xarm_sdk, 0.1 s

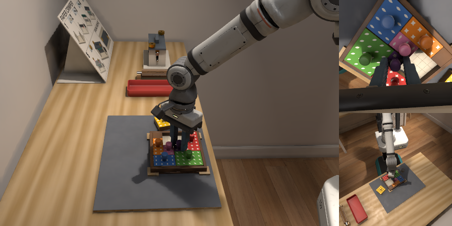R 570 -85 47, 0 0 -100, 90 -43 0, 26. Camera 428 635 639, 20 -81 -55, -96 -26 4
arm.set_servo_cartesian([570.1, -84.8, 47.1, -179.8, -0.2, 64.5])
arm.set_gripper_position(203)

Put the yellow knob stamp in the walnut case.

arm.set_servo_cartesian([570.3, -84.8, 57.8, -179.8, -0.2, 62.5])
